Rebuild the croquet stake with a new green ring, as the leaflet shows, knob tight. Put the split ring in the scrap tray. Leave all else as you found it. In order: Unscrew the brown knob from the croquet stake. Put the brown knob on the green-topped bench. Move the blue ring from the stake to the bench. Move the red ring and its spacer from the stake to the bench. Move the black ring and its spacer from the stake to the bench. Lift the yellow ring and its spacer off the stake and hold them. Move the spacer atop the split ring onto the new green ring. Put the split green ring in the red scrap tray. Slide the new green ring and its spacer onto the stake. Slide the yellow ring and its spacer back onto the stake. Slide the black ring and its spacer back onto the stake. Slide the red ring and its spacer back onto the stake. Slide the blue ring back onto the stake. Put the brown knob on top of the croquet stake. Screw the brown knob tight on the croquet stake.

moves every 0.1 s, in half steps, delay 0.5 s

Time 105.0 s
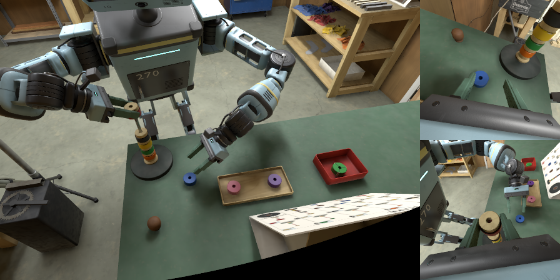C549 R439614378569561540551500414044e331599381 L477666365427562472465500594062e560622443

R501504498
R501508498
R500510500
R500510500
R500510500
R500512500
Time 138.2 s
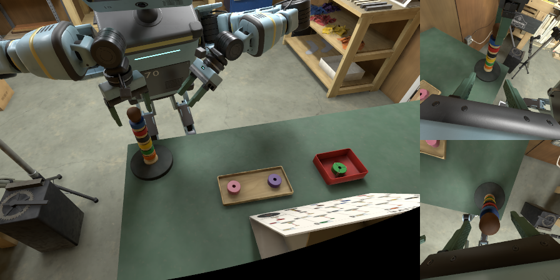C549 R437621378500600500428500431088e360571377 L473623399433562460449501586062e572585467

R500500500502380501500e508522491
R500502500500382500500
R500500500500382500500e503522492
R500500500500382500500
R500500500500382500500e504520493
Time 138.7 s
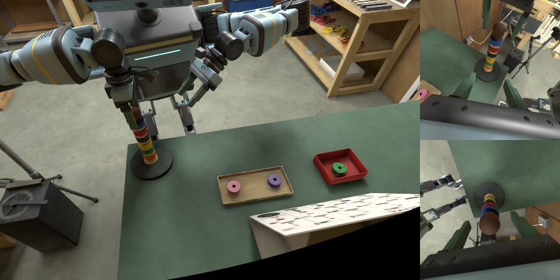C549 R437621378501600500528500404088e361578374 L473623399433562460449501586062e572585467

R502502501500382500500
R502500501500380500500
R500500500500384500460e505514496
R500500500500400500460e496478507
R500500500500420500460e491466511
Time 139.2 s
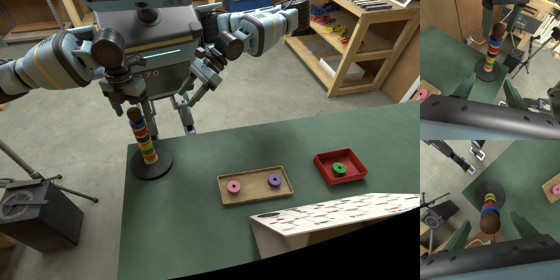C549 R437621378501600500600499493088e362585371 L473623399433562460449501586062e572585467

R500498500500454500460
R500500500500484500473
hold
hold
hold
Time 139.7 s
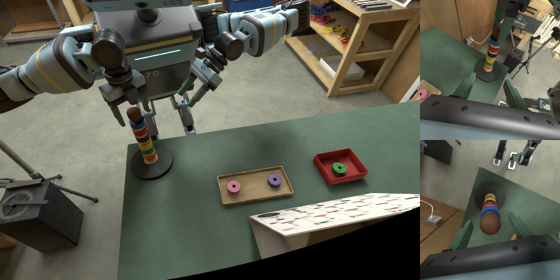C549 R437621378501600501564499577069e363587371 L473623399433562460449501586062e572585467

hold
R499500497500544500500
R499500497500590500500e496480507
R499502497499612502500
R499502497499618502500e496474510
R499502497500620500500
R499502497500620500500e498474511
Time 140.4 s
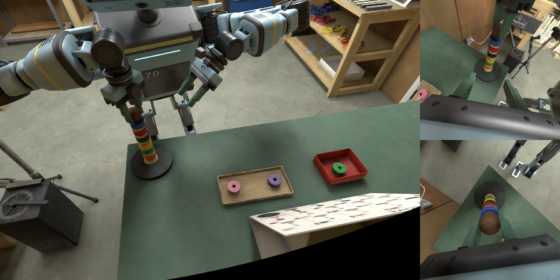C549 R437621378501600501550499586038e362584372 L473623399433562460449501586062e572585467

R499502497500622500500
R499502497500622500500
R499502497502622501500e497472512
R498502499502620501500
R498502499500622500500
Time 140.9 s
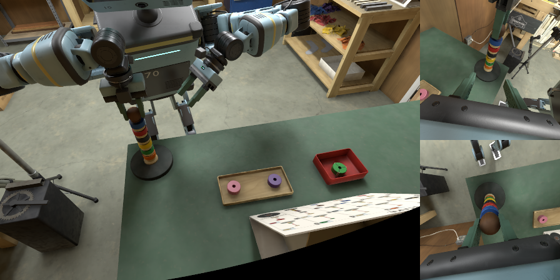C549 R437621378501600501599499511038e361579373 L473623399433562460449501586062e572585467

R498502499502622501500e500472514
R498502499502620501500
R498502499500620500500
R498502499500620500500e501470517
R498502499500620500500
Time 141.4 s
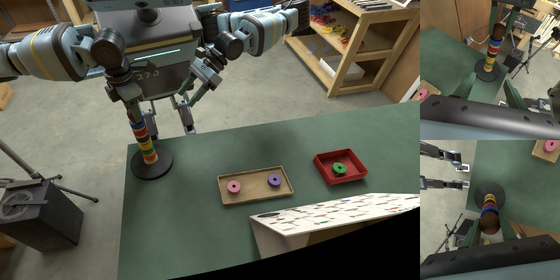C549 R437621378501600500555500416038e360572376 L473623399433562460449501586062e572585467

R498502499500620500500
R498502499500620500500e503466521
R498502499500620500500
R498502499500620500500
R498502499500620500500e507466526
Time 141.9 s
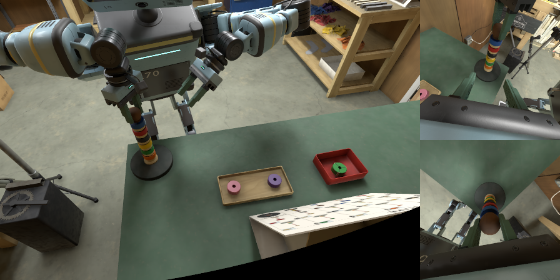C549 R437621378501600500449501414038e360565380 L473623399433562460449501586062e572585467

R498502499500618500500
R500502500500612500500e502496504
R498502499500602500500e494526480
R498500499500566500500e494526480
hold
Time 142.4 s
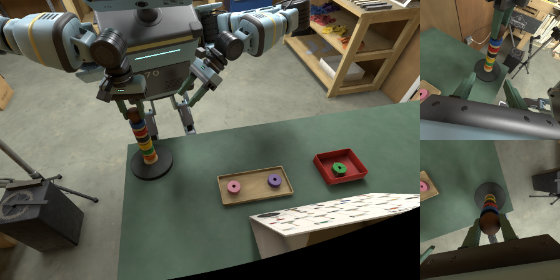C549 R437621378501600500400501508038e361557385 L473623399433562460449501586062e572585467

R500500500500504500500
hold
R500500500500498500540
R500500500500488500540e498514492
R500500500500474500540
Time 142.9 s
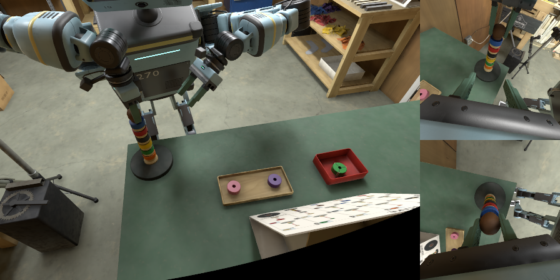C549 R437621378501600500446500584038e361556386 L473623399433562460449501586062e572585467

R498502499500438500527
R500500500500402500500
R500500500500386500500
R501500498500382500500e499528483
R501500498500382500500
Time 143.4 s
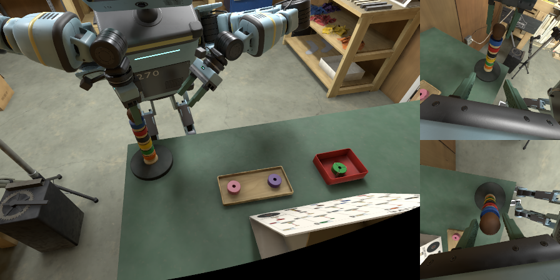C549 R437621378501600500445500583061e360558385 L473623399433562460449501586062e572585467

R500500500500382500500
R500500500500382500500e501524487
R500502500500382500500
R500500500500382500500
R500502500500382500500
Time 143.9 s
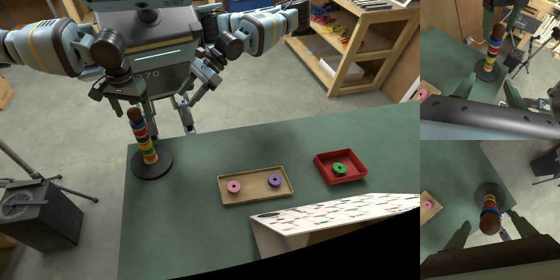C549 R437622378501600500400501502088e360567379 L473623399433562460449501586062e572585467

R500500500500382500500e506522490
R500500500500382500500
R500500500500382500500
R500500500500382500500e505520492
R500500500500384500500
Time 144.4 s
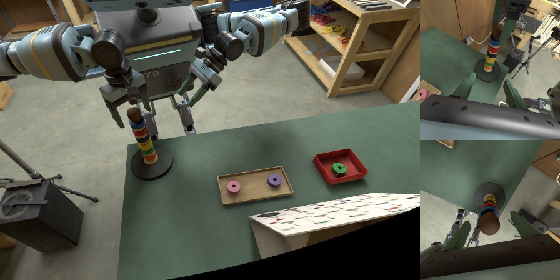C549 R437621378501600500453501412088e360574375 L473623399433562460449501586062e572585467

R500500500500382500500
R500502500500382500500e505524492
R500500500500382500500
R500500500500380500500e504520493
R500500500500382500500
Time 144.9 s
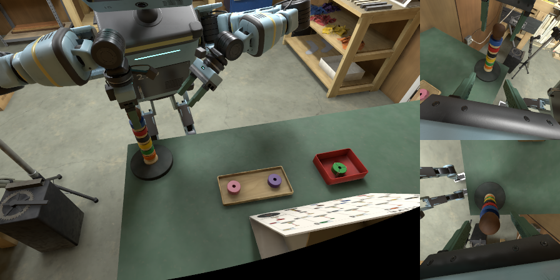C549 R437622378501600501547500412088e361579373 L473623399433562460449501586062e572585467

R500500500499382502500
R502502501500384500460e508514495
R502500501500396500460e495486504
R500500500500416500460e492470509
R498500499500450500463
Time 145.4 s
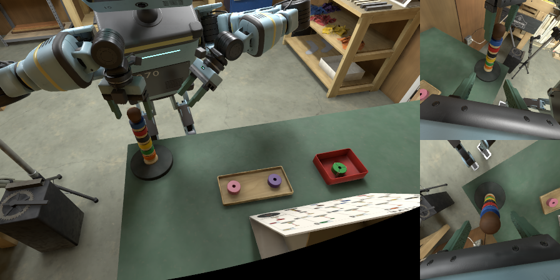C549 R437621378501600501599499513088e362586371 L473623399433562460449501586062e572585467

R500500500500482500500
R498500499
hold
hold
hold
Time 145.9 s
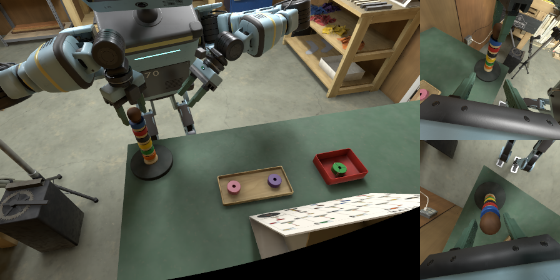C549 R437622378501600501554499584050e362585371 L473623399433562460449501586062e572585467

R498500499500544500500e497486505
R498500499499586502500
R498500499499606502500e495476508
R498500499500612500500
R498500499500614500500e496476510
R498500499500614500500
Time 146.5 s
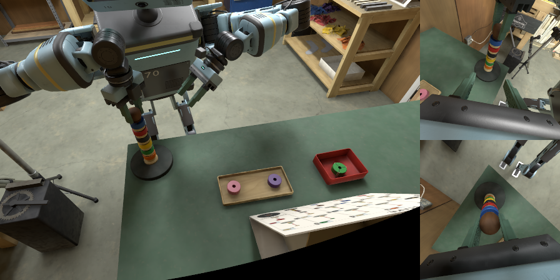C549 R437622378501600501550499587038e362585371 L473623399433562460449501586062e572585467

R500500500500614500500e498474511
R500500500502614501500
R500500500502614501500
R500500500500614500500e498476511
R500500500500616500500
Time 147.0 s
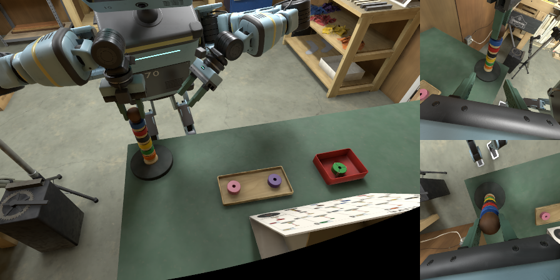C549 R437622378501600500600499494038e360578374 L473623399433562460449501586062e572585467

R500500500502614501500e500470514
R500500500502614501500
R501500498500614500500
R501500498500614500500e502472515
R501500498500614500500
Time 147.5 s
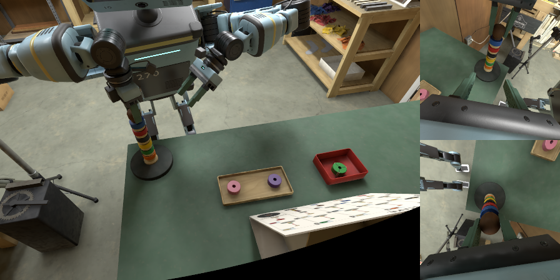C549 R437622378501600500553500415038e360573376 L473623399433562460449501586062e572585467

R501502498500614500500
R501502498500614500500e503470518
R499502497500614500500
R499502497500610500500
R499500497500592500500e501494503
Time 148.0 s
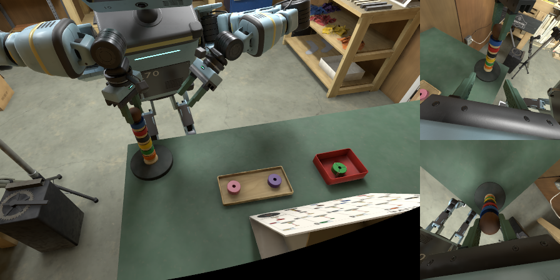C549 R437622378501600500452501412038e360566380 L473623399433562460449501586062e572585467

R499500497500570500500e498518487
R499500497500540500500
hold
hold
hold
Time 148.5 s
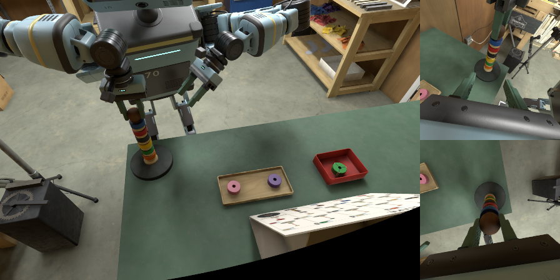C549 R437622378501600501400501495038e360559384 L473623399433562460449501586062e572585467

R499500497500526500500e499516490
R499500497500548500500e498526485
R499500497500556500500e499528483
R499500497500558500500e500526486
R499500497500554500500
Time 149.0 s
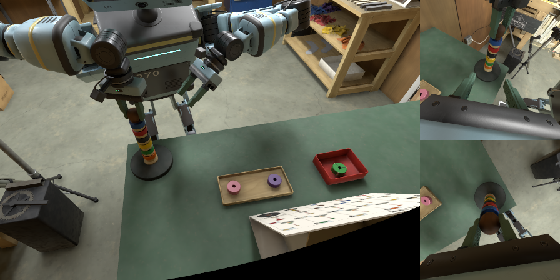C549 R437622378501600501402501519038e360561383 L473623399433562460449501586062e572585467

R500500500500544500500
R500500500500528500500
hold
hold
R500500500500502500532
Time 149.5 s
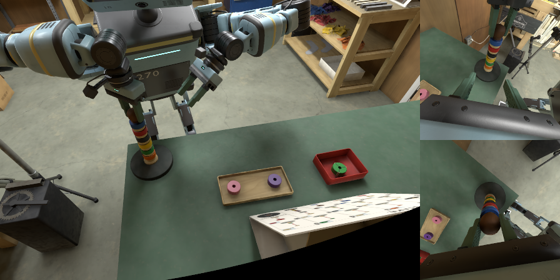C549 R437622378501600501417500555039e360567379 L473623399433562460449501586062e572585467

hold
hold
hold
hold
hold
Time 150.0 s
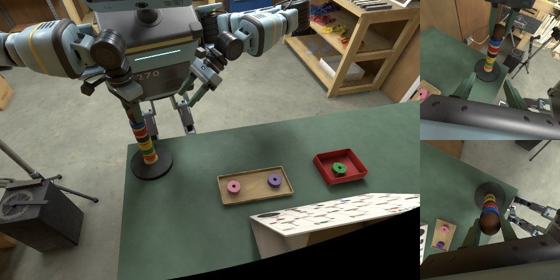C549 R437622378501600501426500568038e360566380 L473623399433562460449501586062e572585467

R500498500
R500486500
R500470500e502504497
R500446500e504502498
R500424500
R500412500
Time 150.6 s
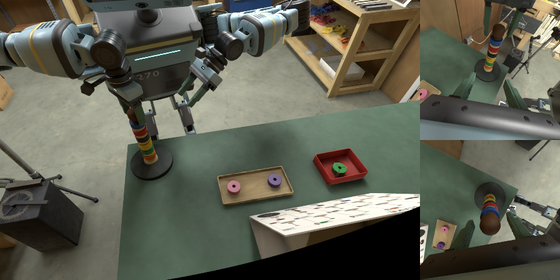C549 R437622378501600501427500568070e360566380 L473623399433562460449501586062e572585467

R502414501
R502436501
R500460500
R498480499
hold
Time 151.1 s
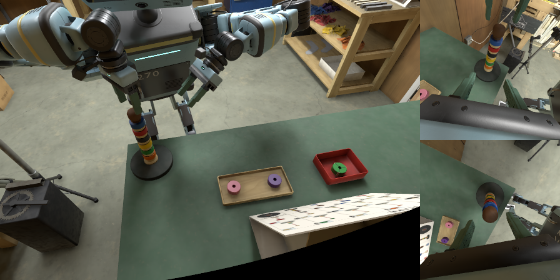C549 R437606378501600501427500568070e361563381 L473623399433562460449501586062e572585467

R500500500
hold
hold
hold
hold
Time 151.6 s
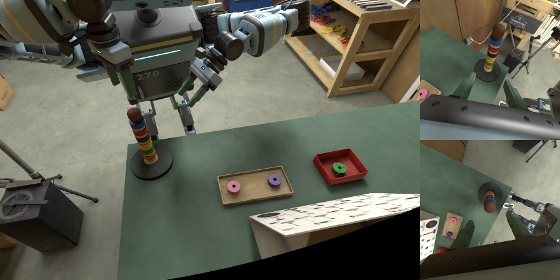C549 R437596378501600501427500568070e362560383 L473623399433562460449501586062e572585467

hold
hold
hold
hold
hold
